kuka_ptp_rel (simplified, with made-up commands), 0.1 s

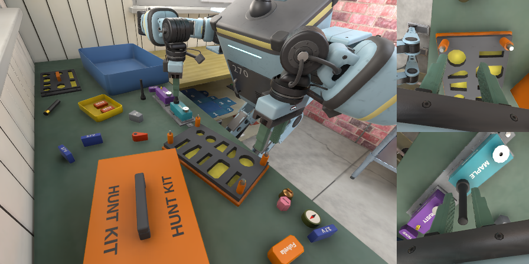R joints 125 29 -84 118 95 -95 122, 415 -82 95, 0 0 -100, 53 85 0, 25. L joints 117 72 -66 130 101 -106 -31, 385 323 136, 0 0 -100, 100 0 0, 45. Torso joints 324. Base. Camera 726 498 419, -47 -63 -62, -83 55 7

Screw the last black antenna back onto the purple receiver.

R: PTP_REL {A1 1.71, A2 -0.17, A3 1.74, A4 -0.79, A5 2.46, A6 -1.67, A7 -0.43}
L: PTP_REL {A1 0.09, A2 -0.06, A3 0.03, A4 -0.07, A5 0.06, A6 -0.08, A7 0.00}
